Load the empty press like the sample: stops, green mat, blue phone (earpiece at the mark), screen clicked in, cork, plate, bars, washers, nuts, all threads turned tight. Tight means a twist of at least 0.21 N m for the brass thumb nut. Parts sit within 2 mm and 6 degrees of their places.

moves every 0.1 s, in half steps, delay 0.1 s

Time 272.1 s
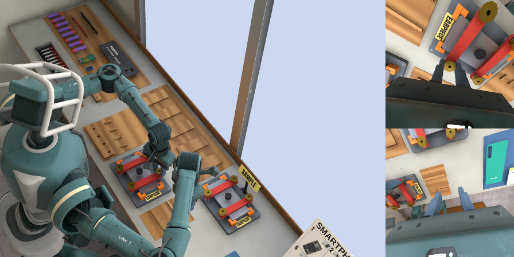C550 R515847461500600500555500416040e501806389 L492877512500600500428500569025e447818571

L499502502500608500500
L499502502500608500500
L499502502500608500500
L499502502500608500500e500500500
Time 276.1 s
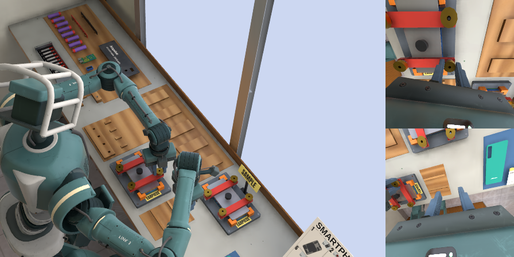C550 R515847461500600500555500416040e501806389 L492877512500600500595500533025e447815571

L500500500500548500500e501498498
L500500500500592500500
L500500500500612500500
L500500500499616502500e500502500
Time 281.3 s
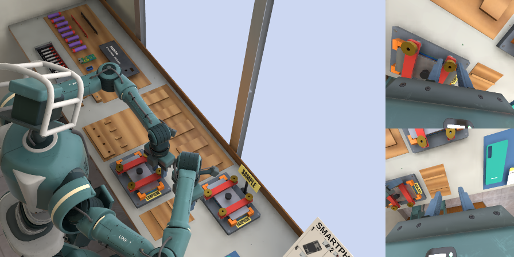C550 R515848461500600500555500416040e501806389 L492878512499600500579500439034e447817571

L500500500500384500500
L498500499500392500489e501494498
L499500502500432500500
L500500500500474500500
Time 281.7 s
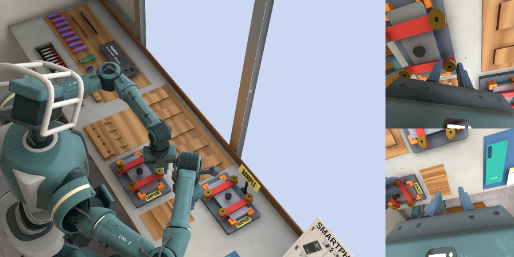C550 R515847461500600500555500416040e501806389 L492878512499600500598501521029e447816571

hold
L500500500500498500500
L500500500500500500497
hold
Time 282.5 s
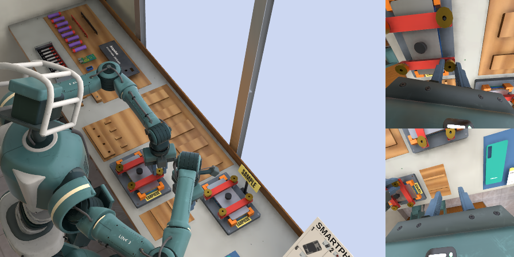C550 R515847461500600500555500416040e501806389 L492878512499600500599501516025e447816571

L500500500500614500500
L500500500500616500500
L500500500500616500500e501504498
L500500500500616500500
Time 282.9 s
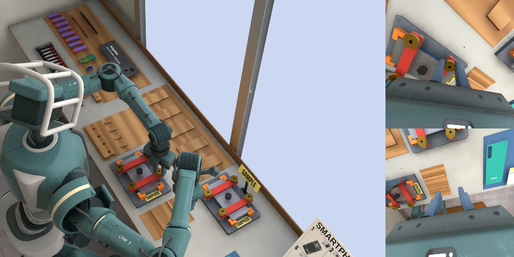C550 R515847461500600500555500416040e501806389 L493878512499600500577500436025e447817571

L498500499500616500500e501502498
L498500499500616500500
L498500499500616500500e500500500
L498500499500616500500
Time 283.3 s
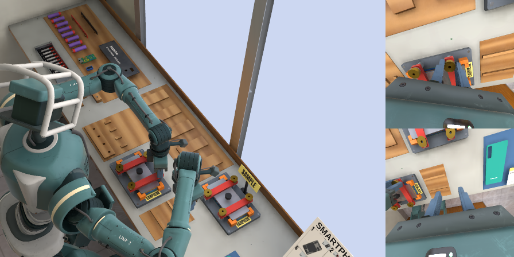C550 R515847461500600500555500416040e501806389 L493878512500600500499500400025e447818571

L498500499500618500500
L498500499500616500500e499502502
L497502501500616500500
L497502501500618500500
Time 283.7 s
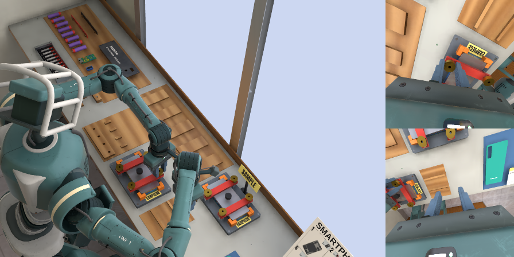C550 R515847461500600500555500416040e501806389 L493878512500600500422500438025e447818571

L497502501500616500500e500500500
L497502501500616500500
L499502502500616500500
L499502502500616500500e500502500
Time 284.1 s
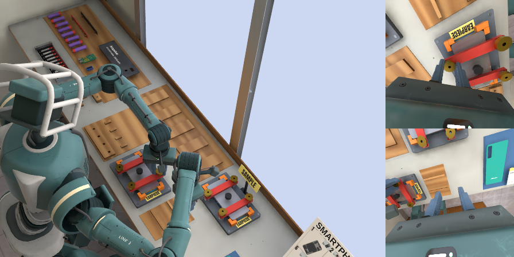C550 R515848461500600500555500416040e501806389 L492878512500600500402500521025e447818571

L499502502500616500500
L499502502500616500500
L499502502500616500500e500500500
L499502502500616500500
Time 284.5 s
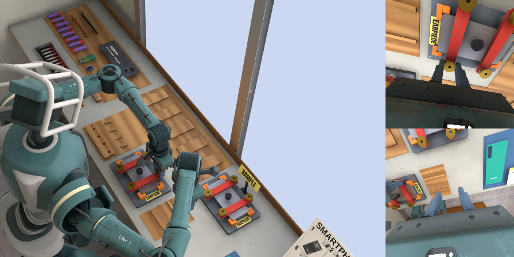C550 R515847461500600500555500416040e501806389 L492878512500600500455500589025e447819571

L499502502500616500500
L499502502500616500500e500500500
L499502502500608500509
L500502500500570500500
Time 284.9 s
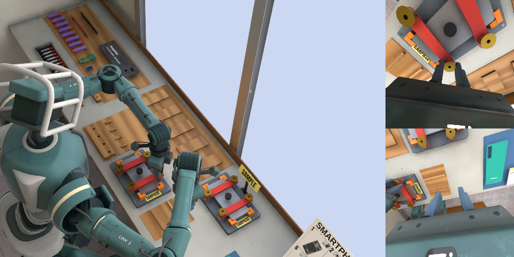C550 R515847461500600500555500416040e501806389 L492878512499600500540500591025e446819571

L500502500500520500500
L500498500500458500500
L500498500500408500500e501496498
L501500498500386500500
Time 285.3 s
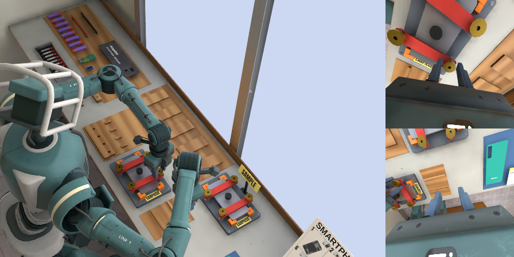C550 R515847461500600500555500416040e501806389 L492878512499600500555500584034e446820571

L501500498500382500500
Re498500499 L498500499500384500500e500496500
L500500500500384500500
L501500498500384500500
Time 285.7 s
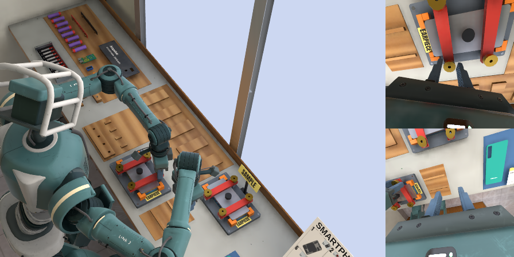C550 R515848461500600500554500416040e500806389 L492878512499600500471500596034e447819571

L501500498500384500500e502496497
L500500500500384500500
L500500500500384500500
L502500501500386500500e502498497
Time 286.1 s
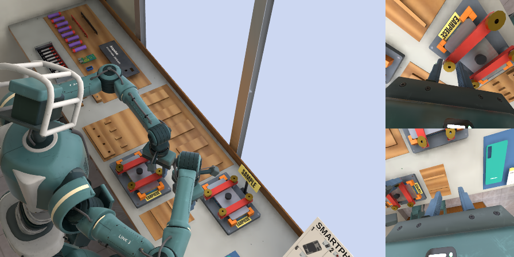C550 R515847461500600500555500416040e500805389 L492878512500600500407500538034e447819571

L503500499500384500500
Re498500499 L500500500500384500500e501494498
Re502508501 L500500500500384500500
L502498501500384500500
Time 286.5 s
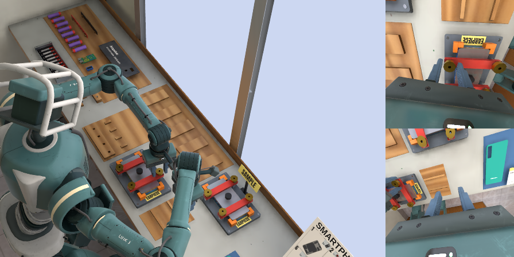C550 R515848461500600500555500416040e500805389 L492878512500600500412500453034e447818571

L500500500499384502500
L500502500499384502500e501500498
L499500502500384500500
L499500502500384500500e499494502
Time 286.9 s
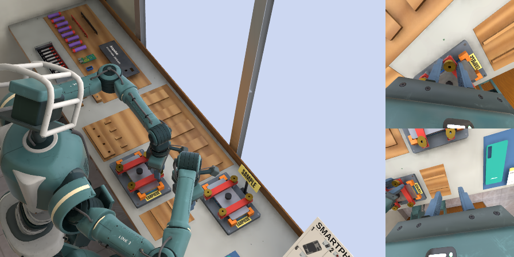C550 R515847461500600500555500416040e501806389 L492878512499600500481500402034e447818571

L499500502500384500500
L502500501500384500500
L500500500500384500500e501496498
L500500500500384500500
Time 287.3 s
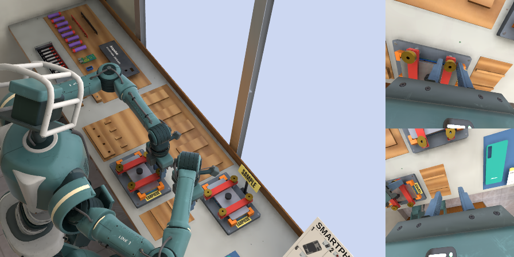C550 R515847461500600500555500416040e501806389 L492878512500600500564500423034e447817571

L498500499500384500500
L497500501500384500500e500496500
L499500502500392500489
L500500500500432500500
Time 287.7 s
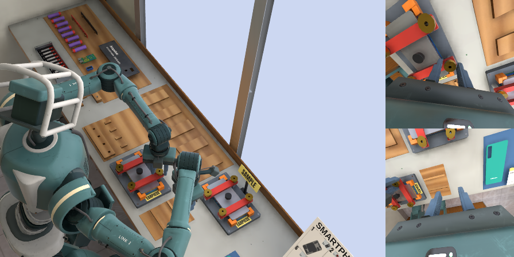C550 R515847461500600500555500416040e501806389 L492878512499600500600501501034e447816571

L500500500500472500500
hold
hold
L500500500500500500497
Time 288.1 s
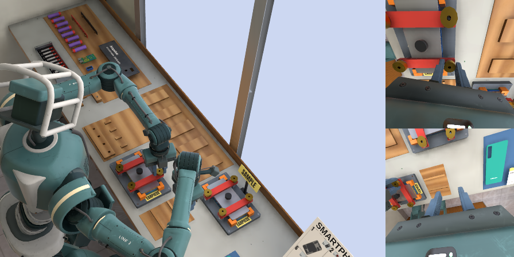C550 R515847461500600500554500416040e501806389 L492878512499600500594500533026e447816571

L500500500500500500497
hold
hold
L500500500500550500500e501498498
L500500500500600500500
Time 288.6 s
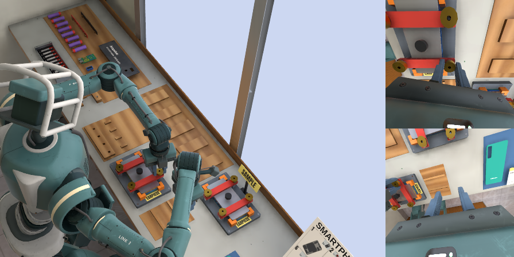C550 R515847461500600500555500416040e501806389 L492878512500600500594500533026e446816571

L501500498500614500500
L501500498500616500500e501502498
L498500499500616500500
L498500499500616500500
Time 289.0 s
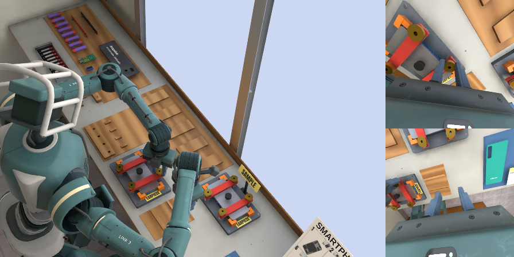C550 R515847461500600500555500416040e501806389 L493878512500600500589500454025e447817571

L498500499500616500500e501502498
L498500499500616500500
L498500499500616500500
L498500499499616502500e501502498
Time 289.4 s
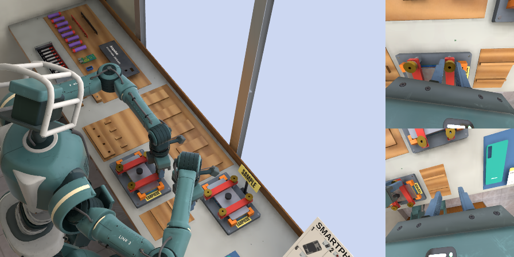C550 R515848461500600500555500416040e501806389 L493878512500600500521500402026e447818571

L497500501502616501500
L497500501500618500500
L497500501500616500500e499500502
L497500501500616500500
